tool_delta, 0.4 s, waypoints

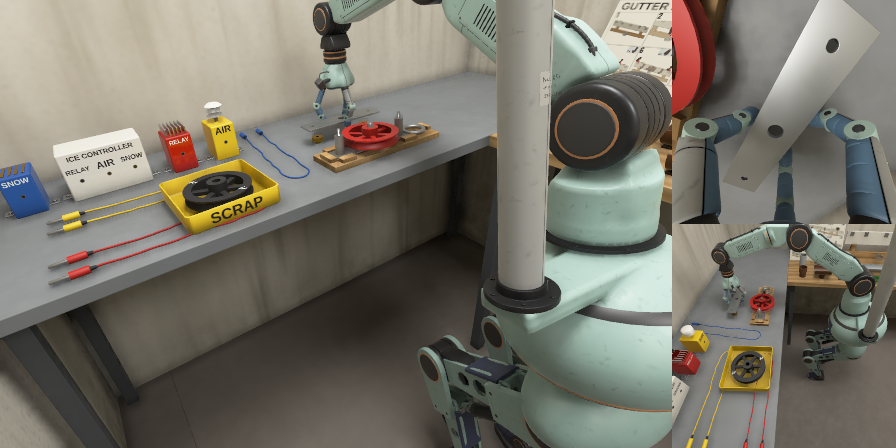R -17 336 1081, 0 100 0, -55 0 83, 56, tips 0 -40 146, 29 19 145, -29 19 146. Base. Camera 1180, -4 53 85, 100 8 0

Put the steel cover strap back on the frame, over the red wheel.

R500500485500499500486t500508498i496495499m504495499 B500500500
